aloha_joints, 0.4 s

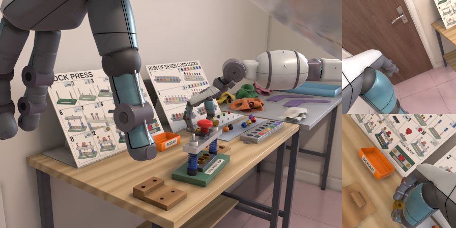R joints 122 68 -88 90 84 -51 7, 841 -455 44, 0 0 -100, 96 28 0, 21, tips 22 38 153, 33 78 155, 9 79 154. L joints 132 85 -63 123 86 -88 37, 598 428 306, 0 0 -100, -100 0 0, 119, tips 22 14 152, 30 -130 154, 6 -130 154. Torso joints 268. Base. Camera 396 625 387, 45 -86 -24, -88 -47 2
[2.308, 1.486, -1.096, 2.139, 1.494, -1.535, 0.645, 1.00, 0.022, 0.014, 0.152, 0.030, -0.130, 0.154, 0.006, -0.130, 0.154, 2.138, 1.186, -1.533, 1.574, 1.465, -0.897, 0.128, 0.17, 0.022, 0.038, 0.153, 0.033, 0.078, 0.155, 0.009, 0.079, 0.154, 0.268, 0.000, 0.000, 0.000]

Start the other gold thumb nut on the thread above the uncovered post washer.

[2.310, 1.485, -1.095, 2.137, 1.495, -1.537, 0.644, 1.00, 0.022, 0.014, 0.152, 0.030, -0.130, 0.154, 0.006, -0.130, 0.154, 2.229, 1.173, -1.499, 1.615, 1.634, -1.010, -0.095, 0.05, 0.023, 0.055, 0.148, 0.032, 0.070, 0.152, 0.008, 0.071, 0.151, 0.267, 0.000, 0.000, 0.000]
